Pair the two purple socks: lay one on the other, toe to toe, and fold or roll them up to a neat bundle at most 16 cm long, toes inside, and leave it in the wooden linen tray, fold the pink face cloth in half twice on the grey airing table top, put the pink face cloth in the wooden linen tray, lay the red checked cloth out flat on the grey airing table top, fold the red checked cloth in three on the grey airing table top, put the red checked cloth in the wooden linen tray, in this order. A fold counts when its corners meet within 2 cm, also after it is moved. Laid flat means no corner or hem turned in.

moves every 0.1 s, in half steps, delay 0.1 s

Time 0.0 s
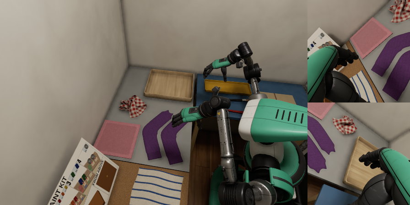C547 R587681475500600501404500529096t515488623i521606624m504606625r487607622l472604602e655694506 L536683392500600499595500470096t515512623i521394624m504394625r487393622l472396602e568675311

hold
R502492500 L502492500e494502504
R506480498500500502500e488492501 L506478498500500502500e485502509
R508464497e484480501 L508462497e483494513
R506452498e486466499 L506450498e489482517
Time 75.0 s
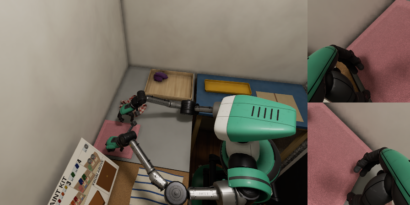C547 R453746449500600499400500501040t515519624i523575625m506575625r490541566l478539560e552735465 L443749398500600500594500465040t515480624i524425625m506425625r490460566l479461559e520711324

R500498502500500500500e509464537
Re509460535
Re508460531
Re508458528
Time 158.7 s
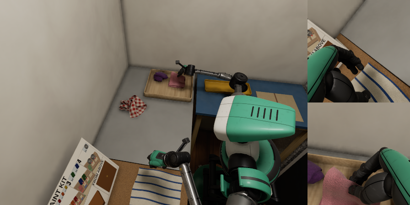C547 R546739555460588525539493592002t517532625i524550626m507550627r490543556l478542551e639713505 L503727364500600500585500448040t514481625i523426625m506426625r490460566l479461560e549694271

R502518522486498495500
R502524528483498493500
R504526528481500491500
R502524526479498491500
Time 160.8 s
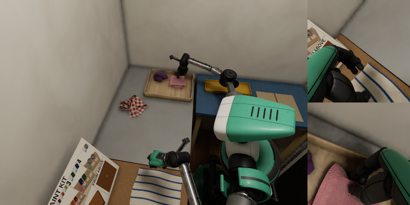C547 R547754567480595478532528591007t517534624i525555626m506556625r490541560l478542552e622710509 L503727364500600500585500448040t514481625i523426625m506426625r490460566l479461560e549694271

R500498498i498513499m500518499r500500502
R500498496t500496500i499505499m500513498l500500502
R500498496r500500502
R500496496m500504500r500500502l500500502
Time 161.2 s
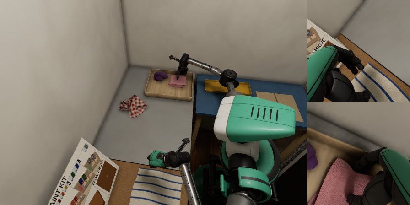C547 R547753565480595478532528591046t515517624i524576625m506580624r490541564l478540557e622710509 L503727364500600500585500448040t514481625i523426625m506426625r490460566l479461560e549694271

R498496496t500501500m500501501
R498496496m500496501
R498496494m500494501r500499501
R500496494m500494500l501499501
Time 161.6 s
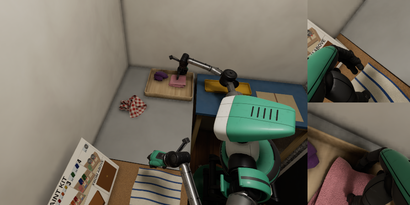C547 R546753565480595478532528591046t515518624i523576625m506582624r490541565l478540559e622710509 L503727364500600500585500448040t514481625i523426625m506426625r490460566l479461560e549694271

R500496496m500496500
R500498496m500498500
R498494494
R500482496
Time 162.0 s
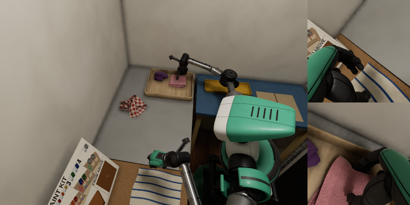C547 R546752564480595478532528591043t515518624i523576625m506576625r490540566l479539560e622710509 L503727364500600500585500448040t514481625i523426625m506426625r490460566l479461560e549694271

R500466494
R497450490496498498500
R495442482492496497500
R494450474486494495500
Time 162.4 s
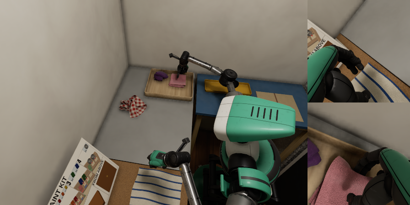C547 R546745562480595477531529591042t515518624i523576625m506575625r490540566l479539560e621709509 L503727364500600500585500448040t514481625i523426625m506426625r490460566l479461560e549694271

R494464472481492493500
R492474474481492493500
R494482478486494495500
R499490488492496497500
